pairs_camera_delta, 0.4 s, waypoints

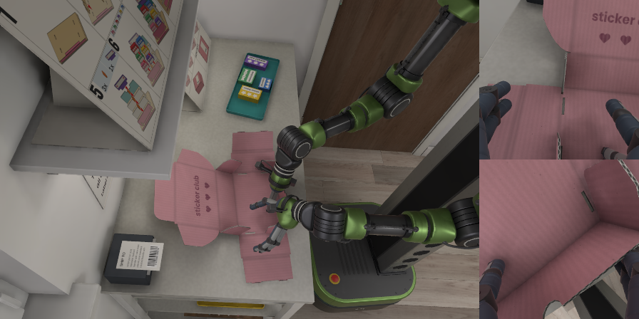R 125 93 1137, 3 35 94, 43 -85 30, 126, tips 0 -75 145, 12 74 147, -12 74 146. L 51 195 1012, -72 45 54, -11 -83 55, 114, tips 0 66 145, 12 -65 147, -12 -65 146. Base. Camera 1823, 7 -55 -83

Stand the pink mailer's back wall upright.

R: position x=+3 y=+3 z=+14 rotation rx=+4.2 ry=+2.1 rz=-1.5 grip=-9 thumb thumb_x=+0 thumb_y=+7 thumb_z=+3 index index_x=+0 index_y=-2 index_z=+1 middle middle_x=+0 middle_y=-1 middle_z=+0 | L: position x=-14 y=-2 z=-35 rotation rx=+10.7 ry=+4.2 rz=-9.6 thumb thumb_x=+0 thumb_y=+0 thumb_z=+0 index index_x=+0 index_y=-1 index_z=+0 middle middle_x=+0 middle_y=+1 middle_z=+0 | base forward=+0 left=+0 turn_left=+0.0
